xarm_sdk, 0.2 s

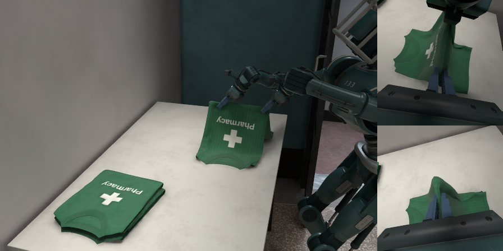R 611 -166 998, 63 -13 -76, -20 -98 0, 8. L 415 -128 996, 63 -14 -77, -21 -98 1, 9. Base. Camera 624 1528 1658, 7 -91 -41, -100 -8 -1
right.set_servo_cartesian([611.3, -166.2, 998.0, 179.9, -40.3, -11.4])
right.set_gripper_position(60)
left.set_servo_cartesian([414.7, -127.8, 996.5, 179.5, -40.1, -12.1])
left.set_gripper_position(68)
base.move(0.0, 0.0, 0.0)

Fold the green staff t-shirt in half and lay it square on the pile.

right.set_servo_cartesian([611.3, -166.2, 1019.0, 179.9, -40.4, -11.4])
right.set_gripper_position(42)
left.set_servo_cartesian([415.7, -127.8, 1016.5, 180.2, -39.9, -12.5])
left.set_gripper_position(63)
base.move(0.3, 0.1, 0.0)
